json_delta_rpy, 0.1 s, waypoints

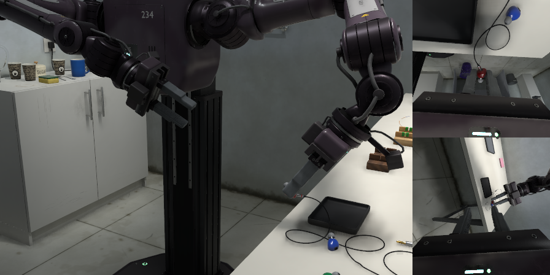R 315 264 163, -17 85 -50, 16 53 84, 40. L 360 515 70, 18 -56 -81, 98 11 14, 18. Camera 1038 751 360, -82 -50 -27, -52 86 0

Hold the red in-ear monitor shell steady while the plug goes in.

{"right": {"position": {"x": 0.7, "y": -0.3, "z": 0.1}, "rotation": {"roll": 0.6, "pitch": 0.4, "yaw": 0.0}}, "left": {"position": {"x": 20.7, "y": 23.9, "z": -20.0}, "rotation": {"roll": 7.2, "pitch": 7.3, "yaw": 24.2}, "grip": 0.08}}
